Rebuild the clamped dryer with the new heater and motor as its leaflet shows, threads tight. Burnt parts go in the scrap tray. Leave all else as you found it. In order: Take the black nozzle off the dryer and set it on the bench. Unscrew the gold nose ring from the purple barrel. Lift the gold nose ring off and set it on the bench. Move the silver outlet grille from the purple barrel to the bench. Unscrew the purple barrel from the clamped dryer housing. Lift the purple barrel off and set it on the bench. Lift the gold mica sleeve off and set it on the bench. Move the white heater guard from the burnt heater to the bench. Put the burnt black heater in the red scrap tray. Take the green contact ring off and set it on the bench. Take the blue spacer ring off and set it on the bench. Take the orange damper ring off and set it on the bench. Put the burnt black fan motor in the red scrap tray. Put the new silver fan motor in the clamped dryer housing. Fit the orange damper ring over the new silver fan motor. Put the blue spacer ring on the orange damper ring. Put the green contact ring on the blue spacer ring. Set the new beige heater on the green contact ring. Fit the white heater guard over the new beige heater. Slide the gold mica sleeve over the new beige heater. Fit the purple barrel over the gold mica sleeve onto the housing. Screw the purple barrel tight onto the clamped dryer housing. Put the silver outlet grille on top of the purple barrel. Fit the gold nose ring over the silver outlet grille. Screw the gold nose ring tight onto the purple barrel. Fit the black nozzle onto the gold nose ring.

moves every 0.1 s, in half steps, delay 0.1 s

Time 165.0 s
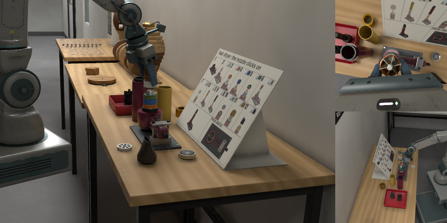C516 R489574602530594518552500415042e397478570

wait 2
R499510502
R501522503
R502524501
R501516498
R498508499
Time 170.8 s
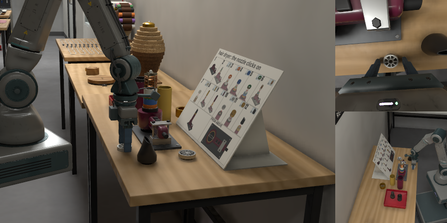C516 R473615560501600500529500404063e425484577

hold
R498500499500500500475
hold
hold
hold
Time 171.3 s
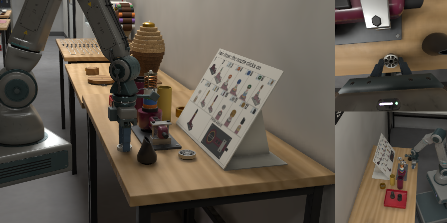C516 R472615560501600500529500404043e425484577

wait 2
R500468500
R502434501
R503410504
R504400509
R507394517
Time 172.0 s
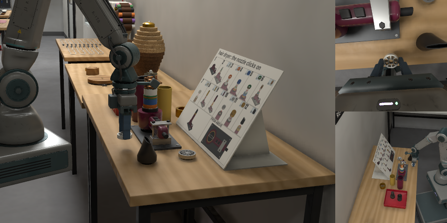C516 R473603561501600500529500404043e413480574

R511394526
R518400539
R521404550
R524412561
R528422570
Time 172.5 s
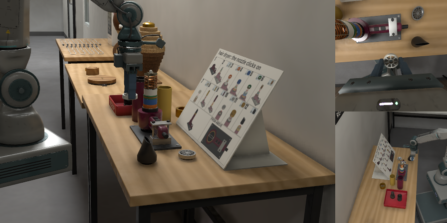C516 R476575569501600500529500404043e396478568

R535436582
R537448588
R539466593
R537482592
R527504571500500500500
